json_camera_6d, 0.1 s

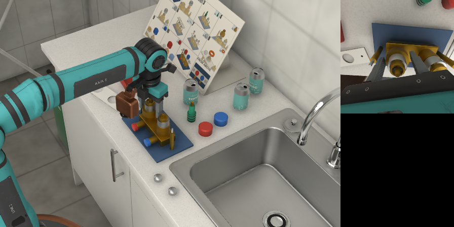R -64 -15 1796, -1 71 70, 77 46 -45, 61. Camera 1335, 2 -71 -71
{"arm": {"position": [-0.064, -0.015, 1.796], "rotation": [0.639, -0.535, 0.553, 0.769, 0.457, -0.448], "gripper": 0.061}}

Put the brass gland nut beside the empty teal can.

{"arm": {"position": [-0.064, -0.015, 1.796], "rotation": [0.631, -0.539, 0.558, 0.776, 0.452, -0.440], "gripper": 0.017}}
